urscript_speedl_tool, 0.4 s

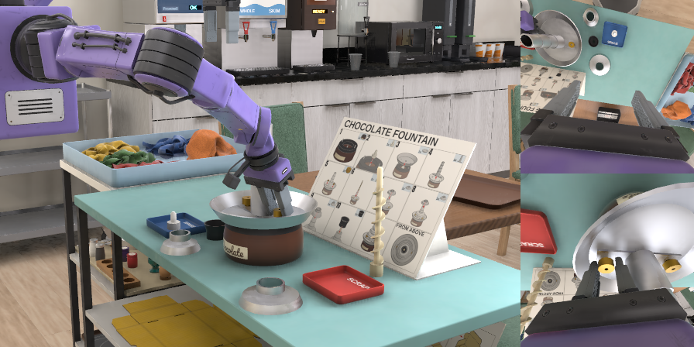R 40 417 1458, 27 91 32, -77 0 64, 30. L -93 75 1747, 0 100 0, -53 0 85, 94. Base. Camera 537, 0 23 97, 100 0 0

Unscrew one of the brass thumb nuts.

speedl(in_tool([-0.004, -0.001, 0.001, -0.43, 0.00, -0.88]), a=5) # right
rq_move(209) # right
speedl(in_tool([0.000, 0.000, 0.000, 0.00, 0.00, 0.00]), a=5) # left
rq_move(0) # left
set_base([0.000, 0.000, 0.000])
